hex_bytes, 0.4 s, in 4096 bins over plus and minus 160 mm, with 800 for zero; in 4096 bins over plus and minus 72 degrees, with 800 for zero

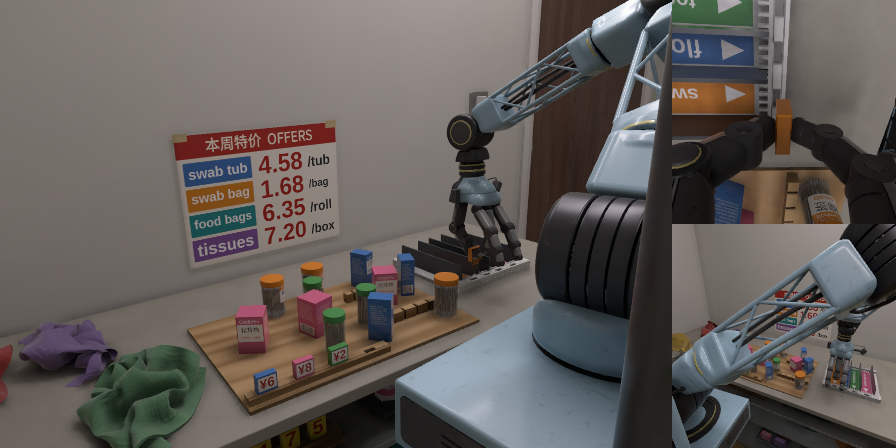R 316 397 1117, 5 100 -8, 56 -9 -83, 5, tips 0 -16 174, 30 96 176, 0 12 177, -30 94 176. Camera 499, -1 28 96, 100 4 0

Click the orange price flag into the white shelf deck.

7FD7CD9E2835808800FFF800800800800800800800800800800800800
